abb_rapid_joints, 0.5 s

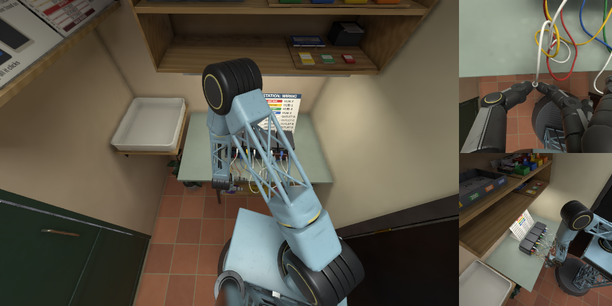R joints -47 54 10 133 43 -32 90, 393 366 41, 37 8 -93, 17 -98 -1, 5, tips 0 -17 176, 30 126 155, 0 11 178, -30 109 169. Torso joints 700. Base. Camera 8 224 999, 53 16 -83, 28 -96 0
MoveAbsJ [-46.7,54.3,9.6,133.2,43.0,-32.5,89.8], vmax, fine, tool0;
g_MoveTo 4.8;
Set_thumb [0.0,-17.0,175.6];
Set_index [30.3,126.2,155.2];
Set_middle [0.0,11.2,177.7];
Set_ring [-30.3,109.5,169.2];
Set_torso [700.1];
Set_base [0.0,0.0,0.0];

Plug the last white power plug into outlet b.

MoveAbsJ [-39.8,51.1,11.2,137.9,28.3,-34.2,86.8], vmax, fine, tool0;
g_MoveTo 0.0;
Set_thumb [0.0,-2.4,169.8];
Set_index [30.3,126.5,154.9];
Set_middle [0.0,-10.6,167.7];
Set_ring [-30.3,113.3,166.3];
